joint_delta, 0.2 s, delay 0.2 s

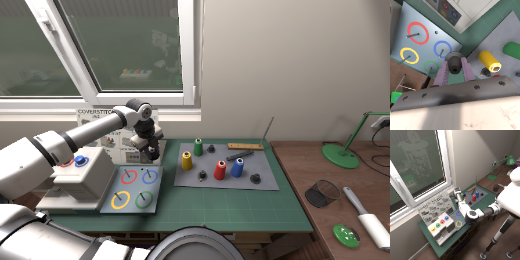R joints -83 106 91 115 75 82 100, 642 182 175, 0 -1 -100, 76 -65 1, 30. Torso joints 621. Base. Head 0 42. Camera 254 0 659, 74 0 -67, 0 -100 0

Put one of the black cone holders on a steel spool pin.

R419482527453520498548493 B500500500
